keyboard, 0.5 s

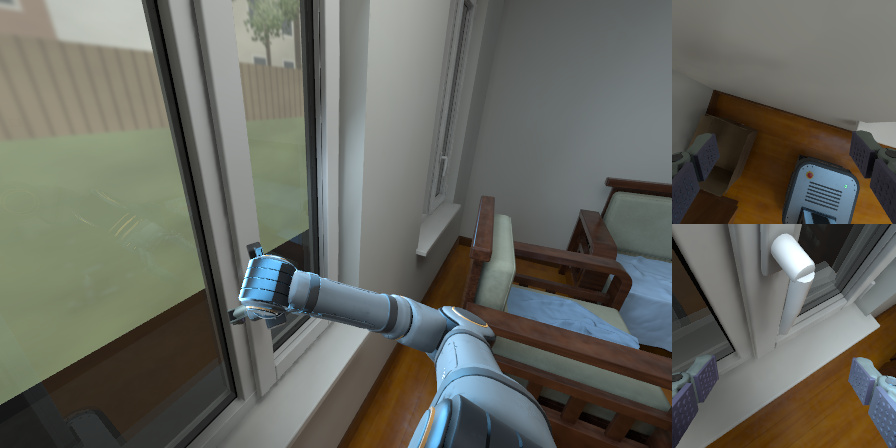R -136 397 470, -20 73 66, 92 -10 39, 106. L -459 270 -189, -45 89 10, 26 2 97, 106. Camera 1481, 0 40 91, 100 0 0

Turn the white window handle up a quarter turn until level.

R> d1 f6 s4 k1 e4 j3
